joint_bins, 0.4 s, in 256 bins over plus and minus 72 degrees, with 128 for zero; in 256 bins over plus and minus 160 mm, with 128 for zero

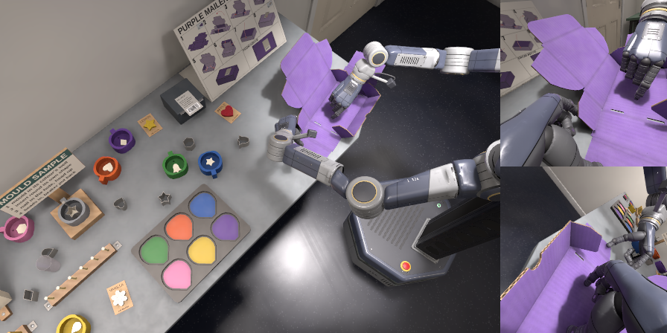R joints 15 46 -57 68 64 -68 -60, 527 17 17, 15 0 -99, 0 100 0, 44, tips 14 7 124, 14 88 125, 6 44 73, -10 41 64, -22 40 58. L joints 36 69 -93 36 134 -65 -57, 593 194 25, -27 -39 -88, -70 71 -10, 51, tips 15 -2 124, 15 -92 126, 6 -43 75, -10 -41 66, -21 -39 60. Torso joints 572. Base. Camera 360 817 1183, 23 -33 -92, -81 -59 1

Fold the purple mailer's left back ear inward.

128 128 128 128 128 128 128 130 128 128 128 128 128 128 128 128 128 128 128 128 128 128 128 149 129 122 169 117 148 141 137 128 128 128 128 128 128 128 128 128 128 128 128 128 128 128 128 128 128 128
